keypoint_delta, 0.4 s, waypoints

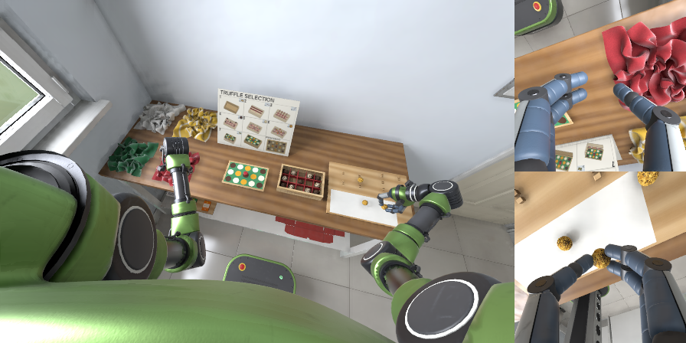R 571 819 289, 1 100 -1, 81 -1 -59, 14, tips 0 -16 145, 12 14 146, -12 15 147. L -341 767 446, 0 100 0, -81 0 59, 32, tips 0 25 145, 12 -24 146, -12 -24 147. Base. Camera 1709, 0 87 49, 100 0 0

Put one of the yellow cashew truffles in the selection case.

R340500549512500488494500511t500507497i500494498m500493498 L500500500496500502503500497t500500500i500501500m500500500 B500500500
